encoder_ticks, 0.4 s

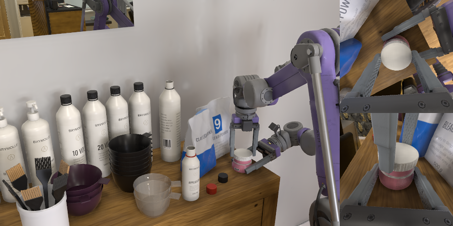R joints 4 42 156 74 86 85, 434 19 15, 10 95 -29, 99 -11 0, 67. L joints -19 17 117 -2 84 169, 434 16 63, 0 0 -100, -51 -86 0, 63. Torso joints 304. Camera -344 776 649, 79 -48 -38, -52 -85 -2
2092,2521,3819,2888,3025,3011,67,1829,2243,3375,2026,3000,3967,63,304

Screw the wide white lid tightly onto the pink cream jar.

2092,2522,3818,2888,3024,3011,53,1828,2255,3391,2021,3004,3907,51,304
